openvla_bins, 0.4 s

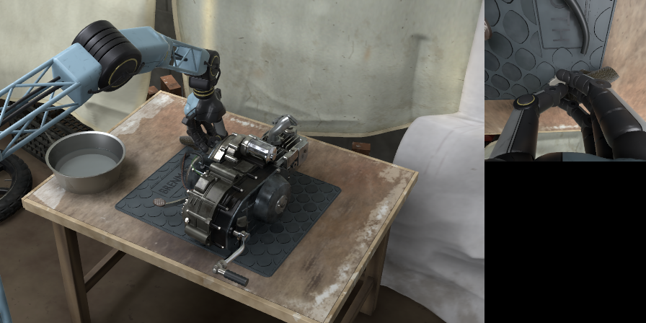R -97 -61 2123, 5 73 68, -81 -37 46, 0, tips 0 -8 174, 30 -7 174, 0 14 181, -30 -6 174. Camera 1810, 2 -80 -59

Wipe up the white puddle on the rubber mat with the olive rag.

125 121 139 128 128 128 0 128 130 127 128 127 127 128 128 127 128 127 127
